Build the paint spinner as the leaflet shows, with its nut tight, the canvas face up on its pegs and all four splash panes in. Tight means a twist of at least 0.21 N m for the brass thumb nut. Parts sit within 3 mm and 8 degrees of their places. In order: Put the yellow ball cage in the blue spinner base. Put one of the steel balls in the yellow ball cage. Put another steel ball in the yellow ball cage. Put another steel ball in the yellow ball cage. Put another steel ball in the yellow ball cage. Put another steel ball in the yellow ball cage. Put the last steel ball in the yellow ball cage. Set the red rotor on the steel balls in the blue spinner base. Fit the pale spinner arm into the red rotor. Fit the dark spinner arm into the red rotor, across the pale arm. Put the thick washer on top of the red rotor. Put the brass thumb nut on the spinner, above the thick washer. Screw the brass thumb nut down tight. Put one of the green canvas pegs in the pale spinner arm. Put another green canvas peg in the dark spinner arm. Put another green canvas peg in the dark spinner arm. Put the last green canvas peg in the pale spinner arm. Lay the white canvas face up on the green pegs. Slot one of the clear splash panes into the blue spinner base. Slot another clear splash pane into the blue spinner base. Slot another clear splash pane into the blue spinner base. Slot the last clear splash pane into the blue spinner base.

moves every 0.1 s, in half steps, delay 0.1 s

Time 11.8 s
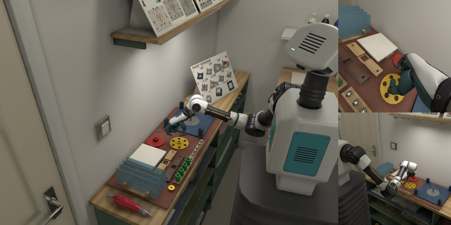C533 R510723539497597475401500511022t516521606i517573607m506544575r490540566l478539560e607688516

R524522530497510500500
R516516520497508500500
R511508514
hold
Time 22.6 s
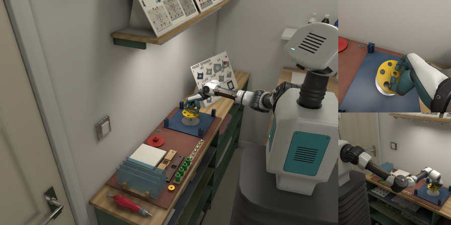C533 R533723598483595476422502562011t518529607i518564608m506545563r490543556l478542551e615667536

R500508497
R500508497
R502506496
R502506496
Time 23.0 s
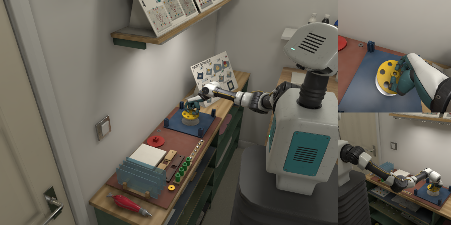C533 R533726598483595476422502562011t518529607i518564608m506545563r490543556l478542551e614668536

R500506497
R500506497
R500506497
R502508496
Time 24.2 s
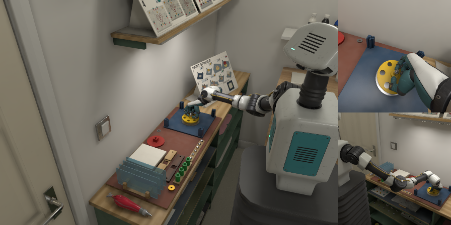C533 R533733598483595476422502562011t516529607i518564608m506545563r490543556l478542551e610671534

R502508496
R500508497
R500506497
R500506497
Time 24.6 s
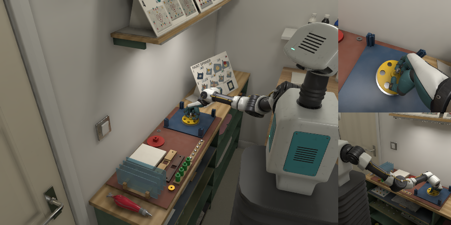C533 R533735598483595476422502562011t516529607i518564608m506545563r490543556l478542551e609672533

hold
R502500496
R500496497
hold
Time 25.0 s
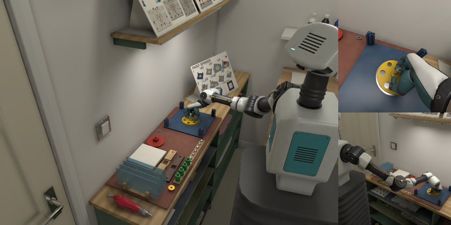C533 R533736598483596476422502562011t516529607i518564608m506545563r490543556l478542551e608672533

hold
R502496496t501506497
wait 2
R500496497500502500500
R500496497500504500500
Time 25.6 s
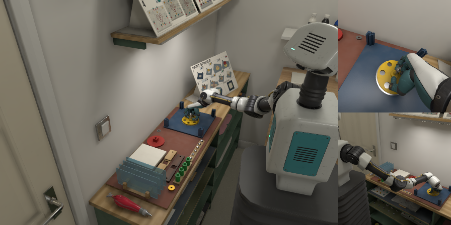C533 R533736598483596476422502562011t516529607i518564608m506545563r490543556l478542551e608672533

R502496496500504500500
R502496496500504500500
R500496497501506502500
hold
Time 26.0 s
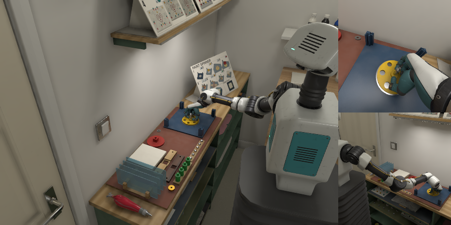C533 R533736598483595476424502564011t516529607i518564608m506545563r490543556l478542551e609672532

R502496496500502500500
hold
hold
Rt501504498i501495497
Rt500501499i500498499
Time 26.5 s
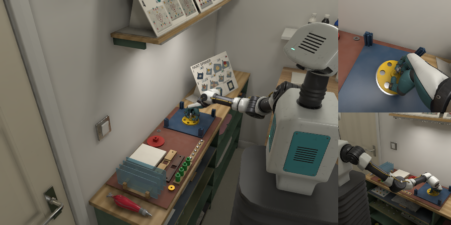C533 R533736598482595476425502566011t517529607i518564608m506545563r490543556l478542551e609673532

Rt500499500i500501500
Rt500496501i500503500
Rt499494500i499505500
Rt499493501i499507500m500499505r500498504l500498504
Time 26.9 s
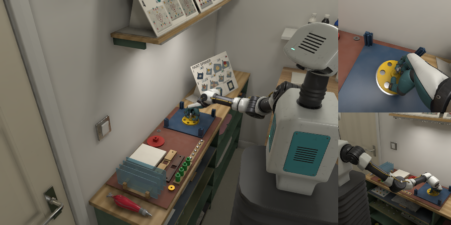C533 R533736598482595476425502566013t517527607i517566608m506545563r490543556l478542551e609673532

Rt500497500i499505500m500498507r500499503l500499503
Rt501500499m500499507r500498506l501498505
R499492496i500500499m500500506r500500504l501500503
R499480496i500499500r500500504l500500503
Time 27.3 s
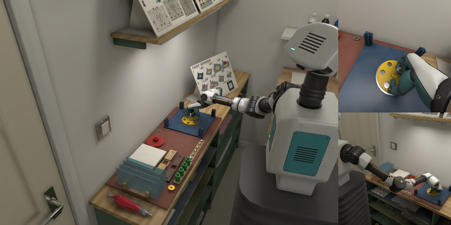C533 R533736598482595476425502566021t516522607i517572608m506543570r490541560l478540554e609673532

R502466496r500500502l500500502
R503448498r500500502
R503438498m500500501r500500502l500500501
R500436497l501500501
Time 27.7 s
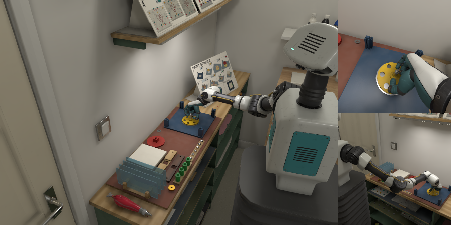C533 R533731598482596477425502566020t517523606i517571608m506543573r490541564l478540558e613671534

R501444494r500499501
R499464496
Rl500499501
R500496497
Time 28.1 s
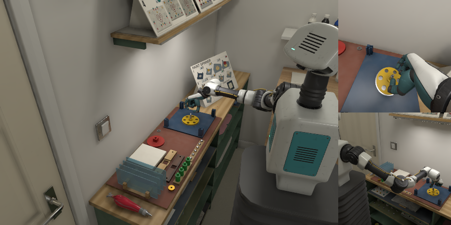C533 R533720598482596477425502566020t517523606i517571608m506543574r490540566l479540559e618666537

hold
hold
Rt500498504i499504505
Rt501489513i498514514
Rt501477517i498526515
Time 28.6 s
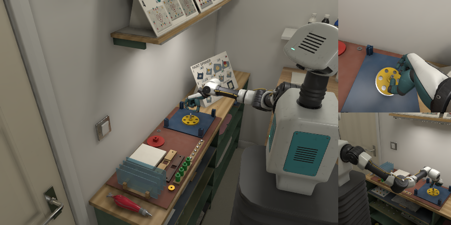C533 R533720598482595476425502566021t517522607i516573610m506543574r490540566l479539560e618666537

Rt500471511i500527508
Rt499478503
Rt498489499i501507499
hold
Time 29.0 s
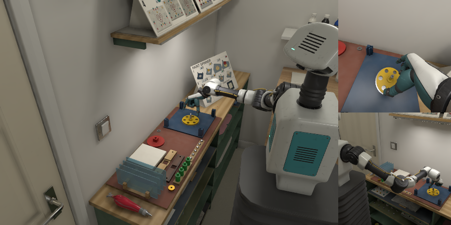C533 R533720598482595476425502566066t517492624i515604624m506543574r490540566l479539560e618666537

Rt498498500
hold
hold
hold
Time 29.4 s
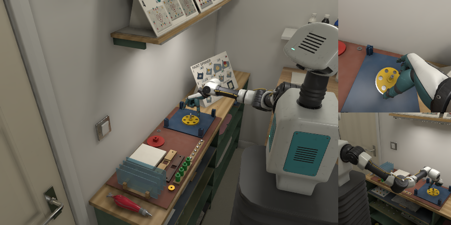C533 R533720598482595476425502566072t515488623i515606623m506543574r490540566l479539560e618666537

hold
hold
R503486490502500499500t501510501i500483502
R505476481505498496500t501511501i500482502
R510478464508492494500t500514501i500486501
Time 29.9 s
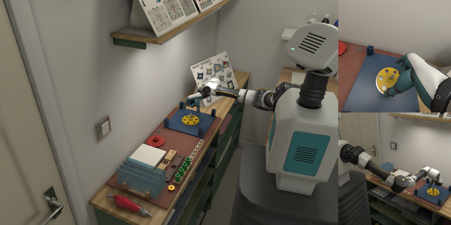C533 R533719597482596477425502566060t515494624i515595625m506543574r490540566l479539560e619666537

R513488446511488491500t500513500i500489500
R517496431514484489500t500513500i500489500
R518498420519482488500t500512500i500489500
R521500410520480487500t500511500i500488500
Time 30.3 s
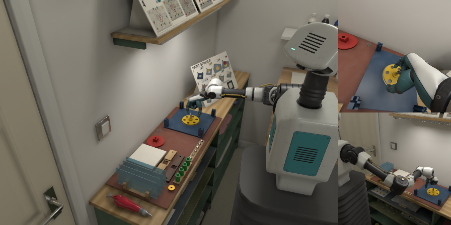C533 R536717586491598485419501559036t515510624i515579626m506543574r490540566l479539560e629660539

R521500407520480487500t500510500i500489500
R522502409521480488500t500509500i500494500
R521502410521480488500t500499500
R516504414518482491500t500503499i500493498m500500499r500500499l500500499e507448512
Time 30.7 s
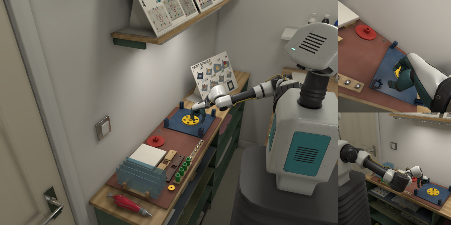C533 R542718568501600501412500547019t515522624i515568626m506543574r490540566l479539560e639647542

R515504422517484492500t500504500i500499500m500501500r500500501l501500500e512492499
R516504436515486493500r500500501e525540480
R513506449513488494500t500503500m500500501l500500501e533582458
R509510457512490496500t500503499i500496499m499500500r500500499l500501500e531606442
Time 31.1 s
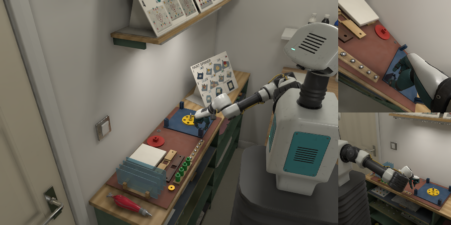C533 R545719554505599514407500537015t515525624i515567626m507544574r490540566l479539560e642645541

R506518465508492497500t500501500i499500500l500501500e520602438
R501518479i500501500l501500500
R500518490502498499500l500499500
R498512497
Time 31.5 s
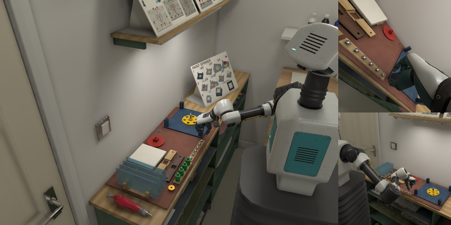C533 R547723548506598519405500532014t515527624i515567625m506544574r490540566l479539560e647665530

Rr500500501
hold
hold
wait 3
R496500498
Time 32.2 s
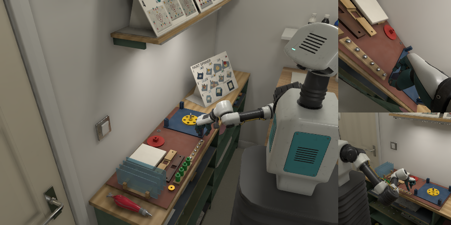C533 R547724548506598519405500532014t515526624i516567625m506544574r490540566l479539560e647669527

hold
hold
hold
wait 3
R496510498
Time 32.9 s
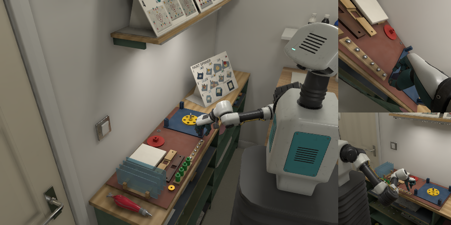C533 R547724548506598519405500532014t515526624i516567625m506544574r490540566l479539560e647670526

R495524497502500499500
R493532495
R495532497
R496530498
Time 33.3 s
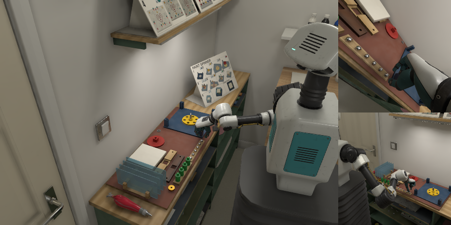C533 R546729548507598520405500532014t515526624i516567625m506544574r490540566l479539560e645678520

R499524498
R499518498
R499512498
R499506498
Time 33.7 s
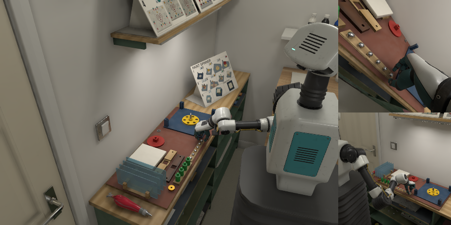C533 R546734548507598520405500532014t515526624i516567625m506544574r490540566l479539560e644683514

hold
hold
Rt500505500i500495500
hold
Rt500505500i500495500
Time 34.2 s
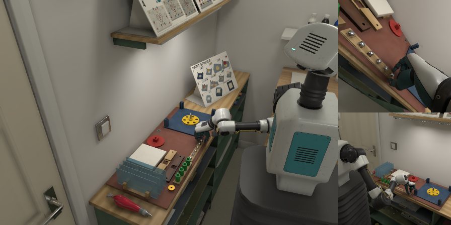C533 R546735548507598520405500532012t515528624i516566626m506544574r490540566l479539560e644684514

Rt500504500i500495500
Rt500504500i500495500
Rt499500500i500499500
Rt500504498i501495498m501500499r500500499l500501499
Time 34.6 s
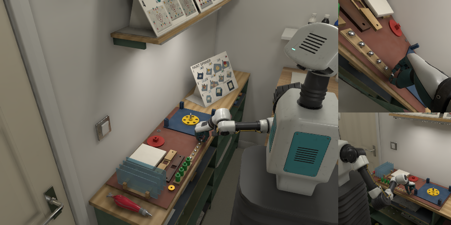C533 R546735548507598520405500532005t515532625i516560626m506544574r490540566l479539560e644684514

Rt501505498m501500497r500500497l501501498
Rt501507498i501494498l501500497
Rm500500497r500500497l500500497
Rm500500497r500500497
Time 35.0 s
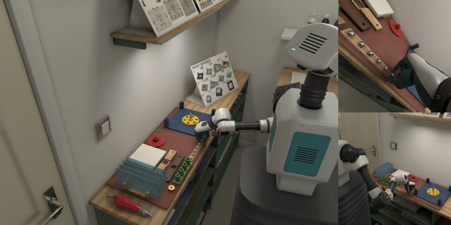C533 R546735548507598520405500532004t515533624i516559625m507544572r490540564l479539558e644684514

Rt500505499m500500497l500501498
hold
R499492498m500500498r500501499
R498484497
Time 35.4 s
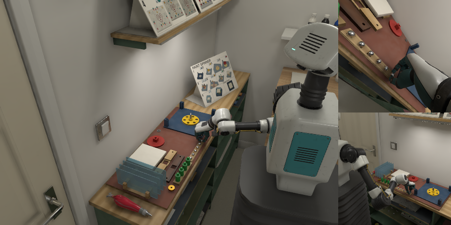C533 R546735548507598520405500532004t515533624i516559625m507544568r490540561l479540555e644684514

R499472498
R499460498
R498448504t501506499i500495499r500501499
R497440512
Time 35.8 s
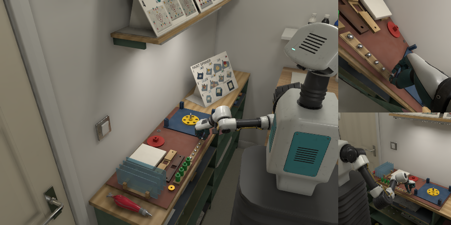C533 R546730548507598520405500532004t515532624i516559625m507544567r490541561l479540555e645680518

R495446529502502496500
R492456555502502493500
R491472579502504493500
R490486597503504490500
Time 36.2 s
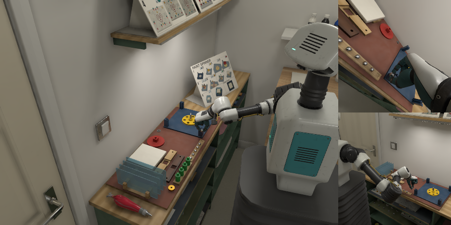C533 R546720555509597521406502533004t515533625i516560626m507544567r490541560l479540555e644662533

R489496603501504492500
R491498601498504494500
R493496600496504495500
R494496596493502498500
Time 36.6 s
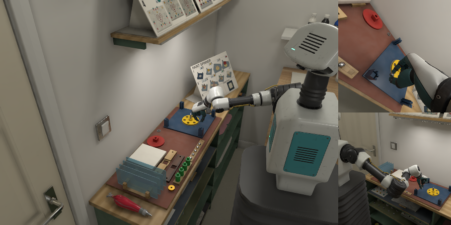C533 R544719576515597520407507536004t515533625i516560626m507544567r490541560l479540555e637660537

R494496589491500502500
R492496583489500506500
R485496575486498511500
R481496566482494516500
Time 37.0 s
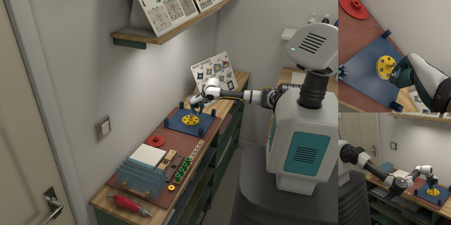C533 R542718596515598513407509536004t515533625i516560626m507544567r490541560l479540555e625664537

R480506549485494520500
R484522531490496516500
R488536514493498511500
R492538503498498507500
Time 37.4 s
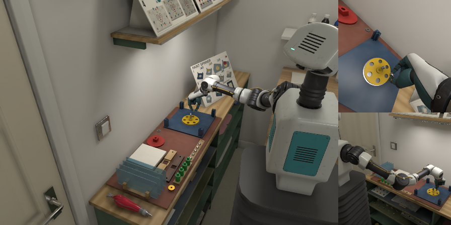C533 R538721607503600501405502532004t515533625i516560626m507544567r490541560l479540555e610666537

R499534498
R502528496
R503520498
R502514496
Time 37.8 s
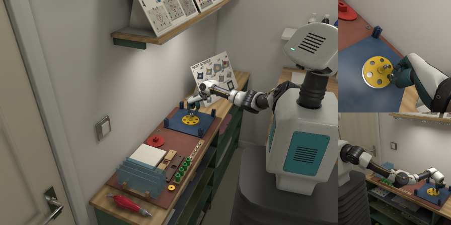C533 R537729607500600500405500531004t515533625i516560626m507544567r490541560l479540555e604667536

R500506497
hold
R502496496
hold
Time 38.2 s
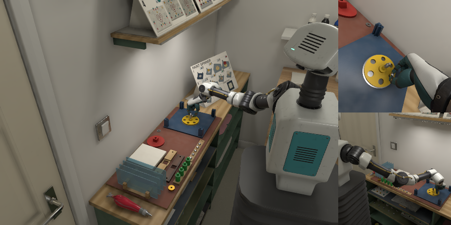C533 R537732608500600500405500531004t515533625i516559626m507544567r490541560l479540555e602668535

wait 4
R506494495
hold
hold
hold
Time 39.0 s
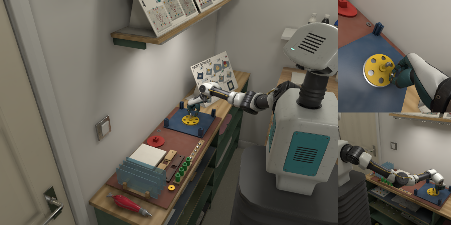C533 R537732607500600500405500531004t515533625i516559626m507544567r490541560l479540555e603668535

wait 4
Rt501504499i501496499
Rt500501500i500499500
Rt500499500i500501500
Rt500497500i500503500
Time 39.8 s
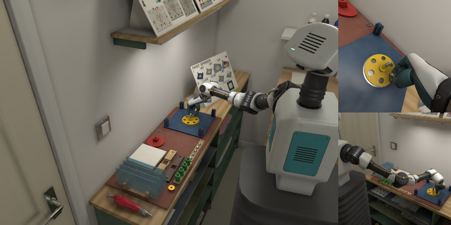C533 R537732607500600500405500531005t515532625i516560626m507544567r490541560l479540555e603668535

Rt500495500i499505500
Rt500495500i499506500m500500502r500500502l500500502
Rt500497500r500500503
Rm500500502r499500503
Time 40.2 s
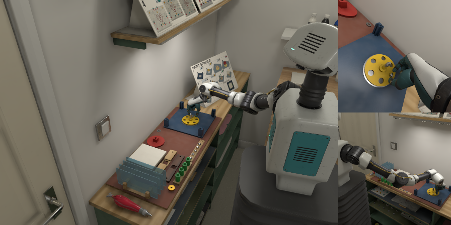C533 R537732607500600500405500531013t515527625i515566626m507544568r490541561l479540556e603668535

Rm500500502l500500502
Rr500500502
R502492496m499500502
R501480494m499500502r500500502l500500501
R501462494m500500502r500499501
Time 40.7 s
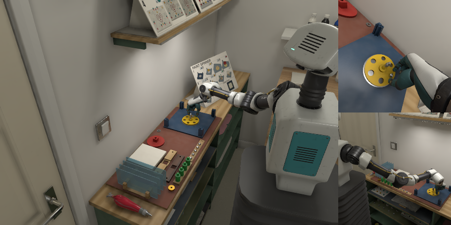C533 R537731607500600500405500531014t515527625i515567626m506544571r490541564l478540558e603668535

R501442492m500500502r500499501
R500430484m500500502r500499501l501499501
R492436455m500500502
R483452424
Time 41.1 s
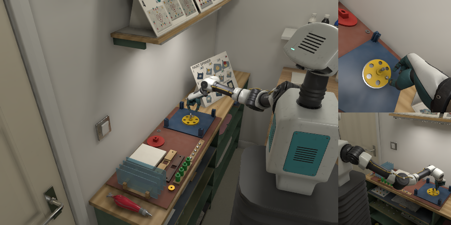C533 R537720606500600500405500531014t515527625i515567626m506544573r490540566l479539559e610665537

R477480401
R477498391
R488508387
R497510390
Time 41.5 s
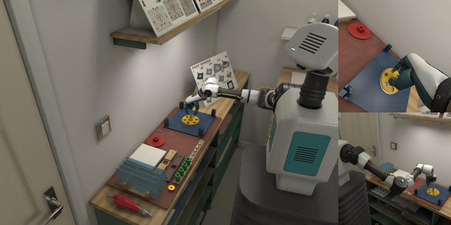C533 R532717585500600501405500531014t515527625i515567626m506544574r490540566l479539559e624665537

R510510393
R520510393
R527508399499502498500
R529506408
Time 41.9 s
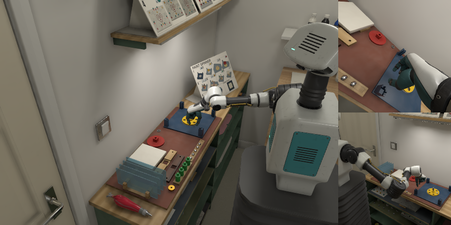C533 R535719563500600501405500531014t515527625i515567626m506544574r490540566l479539559e635663536

R526504421
R524506430
R521506443
R515508455
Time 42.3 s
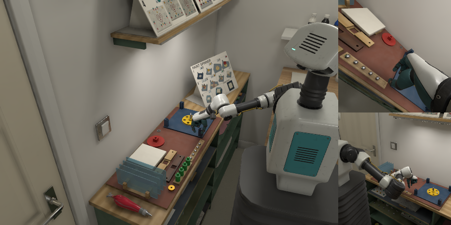C533 R541721547500600501405500532014t515527625i515567626m506544574r490540566l479539559e643657536

R509512470
R504516482
R500510490
R498504497500500500500
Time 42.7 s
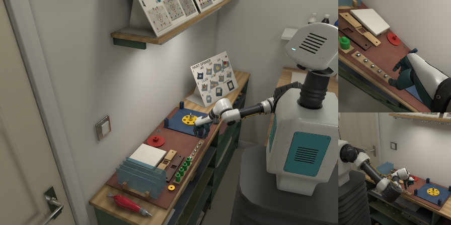C533 R544724541500600500405500532014t515527625i515567626m506544574r490540566l479539559e646662532

hold
hold
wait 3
R496498498
R494498499
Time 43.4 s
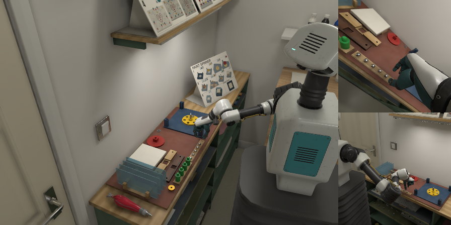C533 R543724541500600500405500532014t515527625i515567626m506544574r490540566l479539559e646664531

hold
hold
hold
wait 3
R496512498
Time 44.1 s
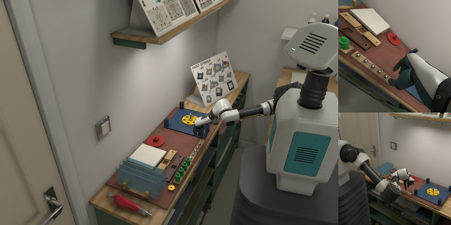C533 R543724541500600500405500532014t515527625i515567626m506544574r490540566l479539559e646665530

R495524497
R495532494
R496532495
R498530497
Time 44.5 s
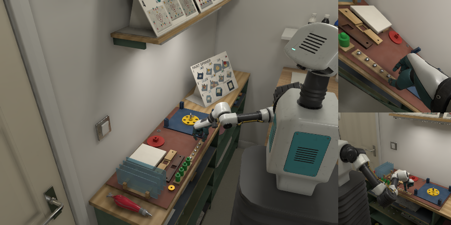C533 R542730541500600500405500532014t515527625i515567626m506544574r490540566l479539559e645674524

R499524498
R499518498
R499514498
hold
